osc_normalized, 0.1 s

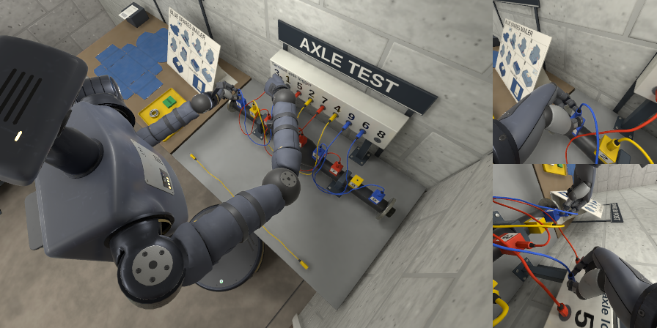R 605 240 229, 64 26 -72, -37 93 1, 3, tips 15 35 124, 16 60 125, 7 45 62, -10 43 56, -22 42 51. L 465 377 160, 65 -17 -74, -28 -96 -2, 3, tips 15 -34 124, 16 -59 125, 7 -45 62, -10 -43 56, -22 -42 51. Base. Camera 270 -334 1027, 7 42 -91, 88 -46 -14

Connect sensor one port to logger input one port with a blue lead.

[0.005, 0.003, 0.001, 0.000, 0.000, 0.000, 1.00, 0.000, 0.000, 0.000, 0.000, 0.000, 0.000, 0.000, 0.000, 0.000, 0.000, 0.000, 0.000, 0.000, 0.000, 0.000, -0.001, 0.000, -0.008, -0.003, 0.008, 0.000, 1.00, 0.003, -0.022, -0.009, 0.005, 0.022, -0.010, 0.000, 0.000, 0.000, 0.000, 0.000, 0.000, 0.000, 0.000, 0.000, 0.000, 0.000, 0.000]
